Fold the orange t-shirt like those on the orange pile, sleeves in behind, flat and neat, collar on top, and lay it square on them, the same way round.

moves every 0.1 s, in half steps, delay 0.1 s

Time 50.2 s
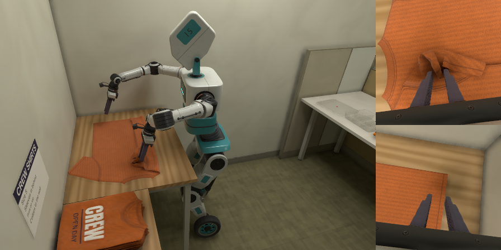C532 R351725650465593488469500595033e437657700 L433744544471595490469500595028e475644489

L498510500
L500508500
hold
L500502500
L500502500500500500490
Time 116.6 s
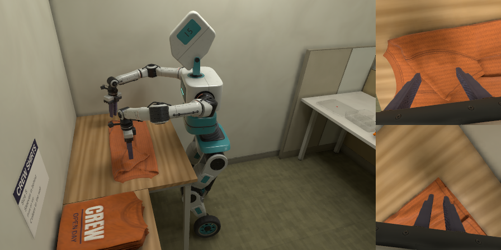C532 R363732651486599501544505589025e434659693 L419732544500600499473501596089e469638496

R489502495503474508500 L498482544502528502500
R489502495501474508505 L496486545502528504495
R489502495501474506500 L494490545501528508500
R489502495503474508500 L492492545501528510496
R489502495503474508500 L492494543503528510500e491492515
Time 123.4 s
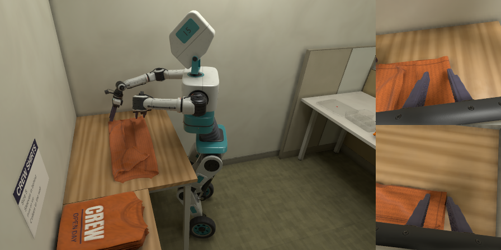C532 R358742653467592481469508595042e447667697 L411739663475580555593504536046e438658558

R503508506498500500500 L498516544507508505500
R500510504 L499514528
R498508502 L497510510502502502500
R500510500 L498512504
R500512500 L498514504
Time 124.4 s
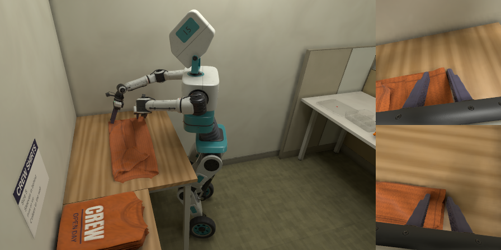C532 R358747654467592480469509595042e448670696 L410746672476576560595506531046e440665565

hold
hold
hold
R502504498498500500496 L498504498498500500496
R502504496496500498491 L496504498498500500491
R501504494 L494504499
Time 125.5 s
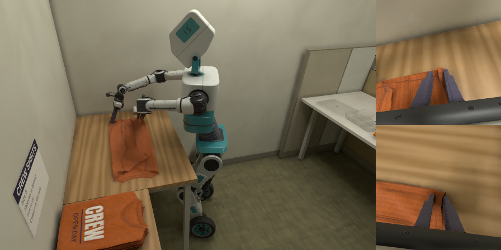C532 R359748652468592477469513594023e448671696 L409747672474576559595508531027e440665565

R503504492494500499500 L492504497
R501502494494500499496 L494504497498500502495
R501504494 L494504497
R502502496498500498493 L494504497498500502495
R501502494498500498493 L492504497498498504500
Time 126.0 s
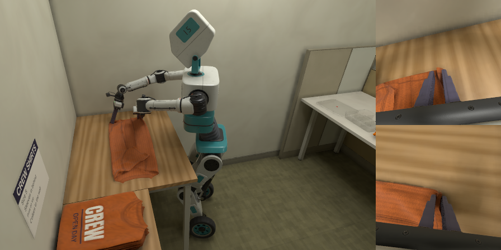C532 R359747651469591474469517594006e448671697 L407747672473576559595510531014e440665565

R501502494500500500495 L494504497498498504493
R501502494 L496504496498500504493
L494504497
R500502498 L494502497
L494502497498500500500
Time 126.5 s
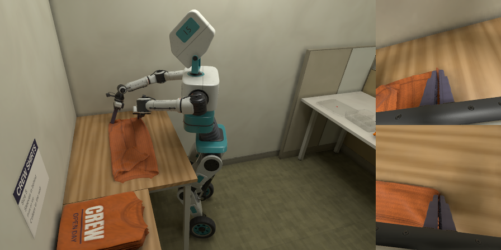C532 R360747650469591473469517594003e448671697 L406747671470575558594514531006e440665565

hold
hold
hold
hold
R502486496 L499488494
R503472490 L501472488
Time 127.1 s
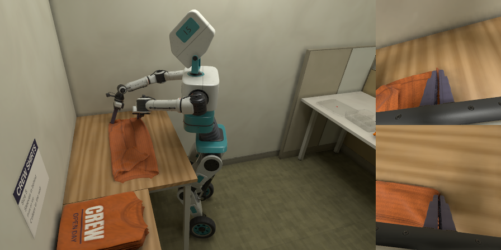C532 R360746649469591473469517594003e448671697 L406746670470576558594514531005e440664564

R504464481 L504464483
R508464477 L508464477
R509464473 L509464471
R511464469 L511462469
R511462465 L511462467e494466464
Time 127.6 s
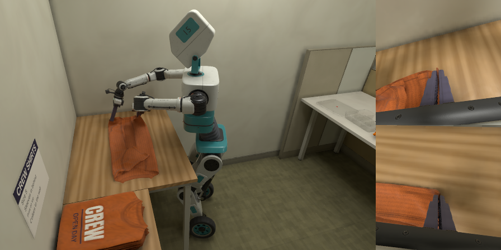C532 R362736642469591473469517594003e448666698 L408735664470576558594514531005e437657555

R511462465 L511462467e496466462
R510460463e497486494 L513462465e498468460
R512460463e493482491 L512460463e500466460
R512458461e495476492 L512458463
R512456461500498498500 L512456461
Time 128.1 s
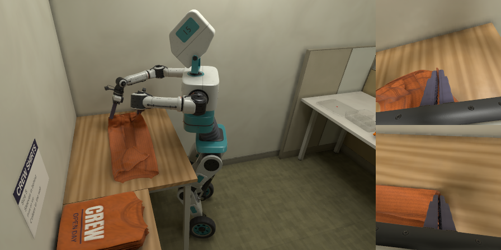C532 R365725632469591473469517594003e446660696 L411724654469576558594514531005e437647544

R514458460 L514458460
R514456460500500500500 L512456461
R514458460 L514458458
R512458461502500502500 L514458458e514464454
R512458459504500502500 L514460458e516462458
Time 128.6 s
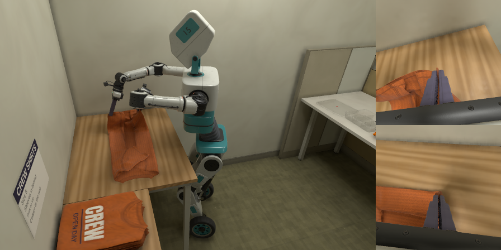C532 R369713621469591474469516594003e444654691 L415712642470576558594514531005e440639531

R514460458504500502500 L514460460
R514462460504500502500 L514460460
R512460463 L512460461
R512462463502500500500 L512462463
R511464465504500500500 L513462465
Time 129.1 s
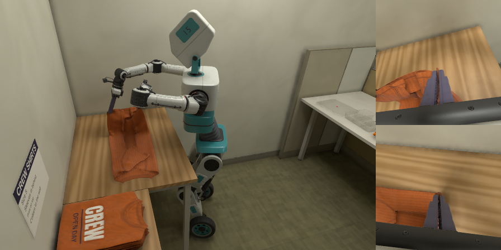C532 R373702610468592477469513594003e442647683 L418701631470576558594514531005e446631519

R511466465504500502500 L513464465
R511466467 L511466465
R511468469502500502500 L511468467
R509468471 L509470471
R509472471502500500500 L509472473e524482474
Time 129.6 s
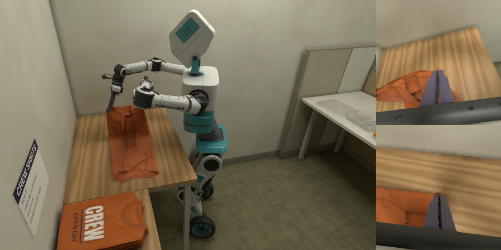C532 R376693601467592479469510594003e442641675 L421691622470576558594514531005e452628509

R508476477502500500500 L508476475
R507486485502500502500 L505486485
L502496496
hold
hold
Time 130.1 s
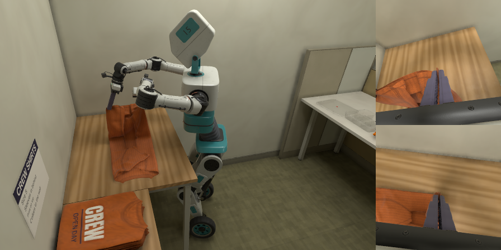C532 R377690598467592481469509595003e442639672 L422688618470576558594514531005e455626506

hold
hold
hold
hold
hold
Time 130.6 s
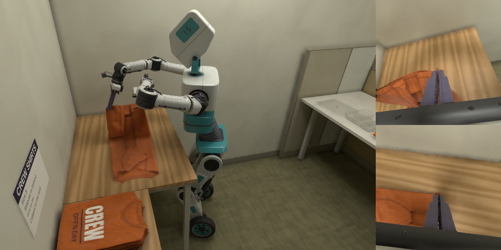C532 R377690598467592481469509595003e442639672 L422688618470576558594514531005e455626506

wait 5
R498498502 L500500502
B500500502
R498500504 B500500503
R498500504 L498500502 B499500505
R499500506500502500500 L498500504 B499500506
R499500508 L501498506500502500500 B499500507
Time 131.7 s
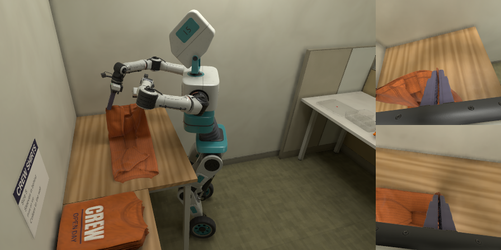C532 R377690597467592480468509594003e441639671 L422688617469576557594514532005e456626506

R497500512500502500500 L499498510500504500500 B499500508
R498500516 L499500512 B499500509
R498500518500504500500 L501500512500502500500 B499500510
R496500519 L499500512500504500500 B499500511
R496500520502504500500 L497500514500504500500 B499500513
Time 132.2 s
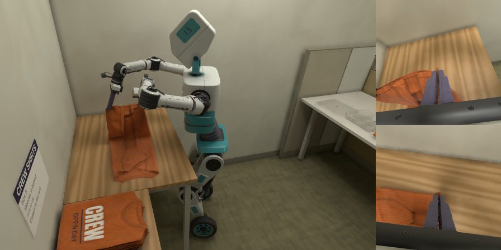C532 R377690596467592479467509594003e440639672 L422688617469576557593514533005e459626505

R496500524502506500500 L498500516500504500500 B499500514
R495500527500506500500 L500500518500506500500 B498500514
R493500529500504500500 L500500520500506500500 B498500515
R495500531500506500500 L498500522500506500500 B498500517
R495500531500506500500 L498500522500506500500 B498500518
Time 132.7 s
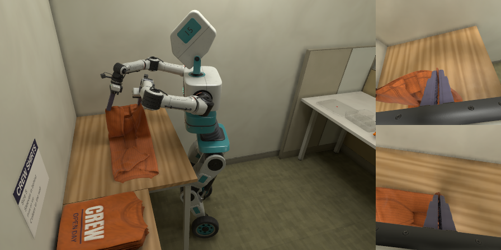C532 R377690594467592479466509594003e437639672 L422688616468576557593514533005e463626505

R493500535502506500500 L498500522500506500500 B498500518
R494500537502506500500 L499500526500506500500 B498500519
R492500539500508500500 L497500528502506500500 B498500520
R492500541500508500500 L499498528502508500500 B498500521
R492500541500508500500 L499498528500508500500 B498500521
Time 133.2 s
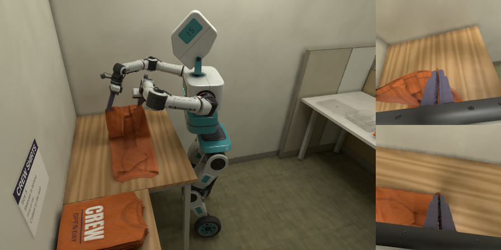C532 R377690593467592479466509594003e434639672 L422688615468576557593514534005e467627506

R492500543500508500500 L499500530500508500500 B497500522
R492500545500508500500 L497500532500508502500 B497500522
R493500547500508500500 L497500532500510502500 B498500523
R491500547502508500500 L497500532500510500500e484500526 B498500523
R491500547502510500500 L497500532500508498500 B497500524
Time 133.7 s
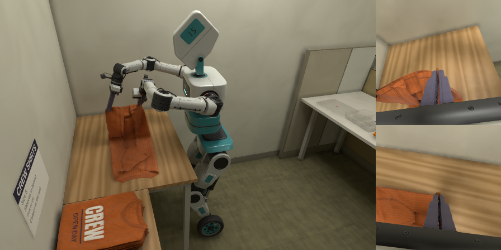C532 R377690592468592479465509593003e431640673 L422688614468576557593514534005e473628507

R491498549500510500500 L499500534500508500500 B497500524
R491500551500510500500 L499500534500510502500 B497500524
R489502551500510498500 L497500534500510500500 B497500524
R491502551502508500500 L498500536500510500500 B498500524
R491498551502508500500 L498500536500510500500 B498500525
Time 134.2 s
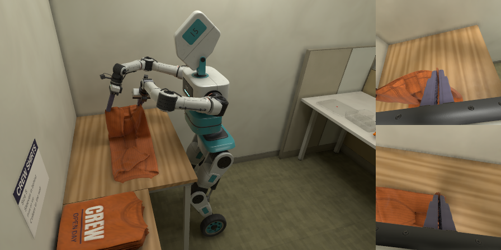C532 R377690592468592479465509593003e427641674 L422688614468576556593514534005e479630510

R491498551500510500500 L497500534502508500500 B497500525
R491500551500510500500 L498498536502508500500 B497500524
R491500551500510500500 L500498538500510500500 B497499524
R489500551500510500500 L498500536500510500500 B497499524
R491500551502510500500 L497500534500510500500 B498500523
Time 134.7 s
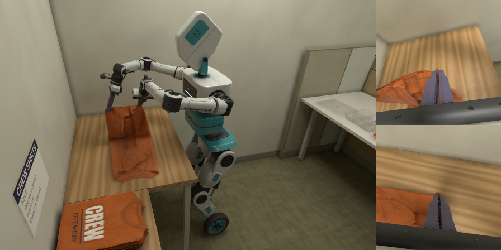C532 R377690592468592479465509593003e424641675 L422688614468576556593514535005e484633513

R493500549502510500500 L499498534500510502500 B498500523
R491500547500510500500 L499500534500508502500 B497500523
R493500549500508500500 L497502534500508500500 B497500522
R493500549500508500500e512496539 L497500534500510500500 B498500521
R491500547500508500500 L497500532500508500500 B498500521
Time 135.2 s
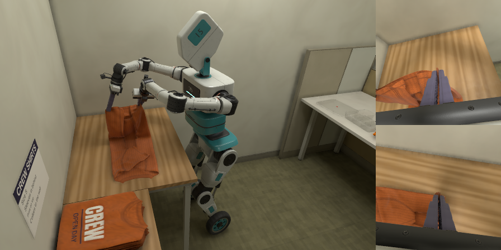C532 R377690592467592479465509593003e422642676 L422688614468576556593514534005e489635516

R490500545502508500500 L499500530500508500500 B498500521
R492500545502508500500 L499498530500508500500 B498500520
R492500543500508500500 L499500530500508500500 B498500519
R492500543500508500500 L499500530500508500500 B498500518
R494500541500508500500 L499498528500508500500 B498500517
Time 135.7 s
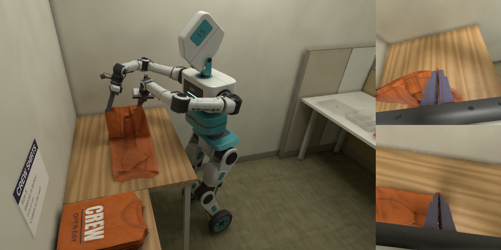C532 R377690593468592479465509593003e421643677 L422688614468576556593514534005e493637520

R494500539500508500500 L499500528500508500500 B498500516
R494500537502508500500 L499500526500506500500 B498500515
R493500535502506500500 L498500524500506500500 B498500514
R495498533500506500500 L500500522500506500500 B499500513
R495500531500506500500 L498500520502506500500 B499500512
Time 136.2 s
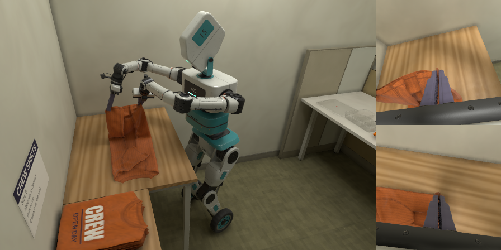C532 R377690594467592480466509594003e420644678 L422688615468576557593514533005e496639523

R495500529500506500500 L498500520 B499500511
R497500526 L500500518500504500500 B499500510
R496500524500504500500 L502498518 B499500509
R496500520 L500500516500504500500 B499500508
R498500518502504500500 L497500512500504500500 B499500507
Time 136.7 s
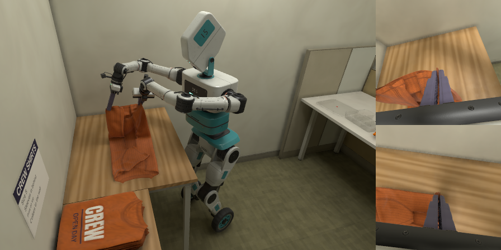C532 R377690595467592480467509594003e420645679 L422688616469576557593514533005e498640526

R498500516 L499500512500504500500 B499500505
R498500516500504500500 L501500510 B500500503
R499500514 L501500508500502500500 B500500502
R499500508 L501500506
R499500506 L500500504
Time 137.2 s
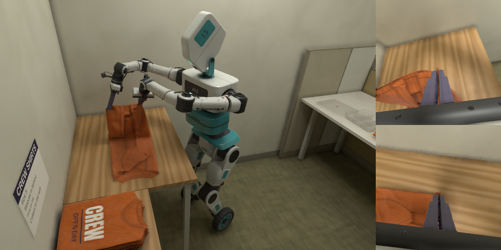C532 R377690597467592480468509594003e420645680 L422688618470576557594514532005e498641528

L500500504
R500500502500502500500
hold
L500500500500502500500
hold
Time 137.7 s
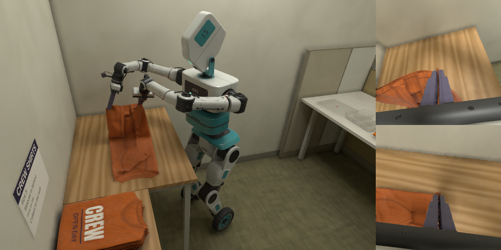C532 R377690598467592481469509595003e421645681 L422688618470576558594514531005e498641528

hold
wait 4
R506482479502500500500 L510478483502500502500
R512464459504502502500 L519458466504502502500
R515458448 L521452452504502502500
R515464448504500502500 L519460448
